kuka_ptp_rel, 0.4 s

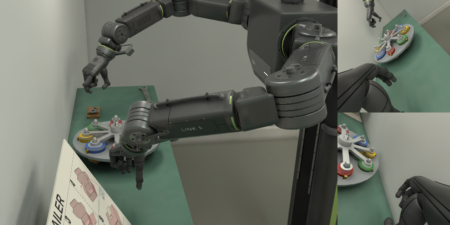R joints 97 51 -111 90 96 -38 -3, 593 -209 907, 0 0 -100, 77 64 0, 27, tips 13 12 91, 13 67 92, 5 36 63, -8 34 55, -18 33 50. L joints 91 66 -107 93 122 -49 -59, 507 281 878, 0 0 -100, -34 94 0, 62, tips 13 -2 105, 20 -77 106, 5 -77 105, -9 -34 55, -18 -33 50. Torso joints 685. Base. Camera 539 1175 1419, -12 -91 -39, -99 13 1

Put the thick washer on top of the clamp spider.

R: PTP_REL {A1 -8.97, A2 0.54, A3 2.66, A4 -13.90, A5 11.36, A6 2.44, A7 -19.23}
R: GRIP(26.9)
L: GRIP(62.5)
